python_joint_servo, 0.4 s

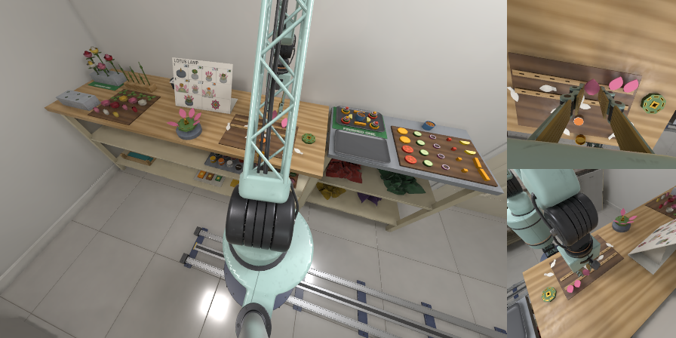R joints 81 42 104 1 39 6, 151 -725 106, 0 10 -100, -100 -4 0, 37. Torso joints 166. Base. Camera 2 141 745, 18 -55 -81, -95 -31 0
arm.servo_j([1.413, 0.731, 1.818, 0.025, 0.689, 0.097])
arm.gripper.move(0.037)
torso.move(0.166)
base.move(0.000, 0.000, 0.000)

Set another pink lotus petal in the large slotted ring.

arm.servo_j([1.259, 0.655, 1.863, -0.002, 0.726, -0.274])
arm.gripper.move(0.001)
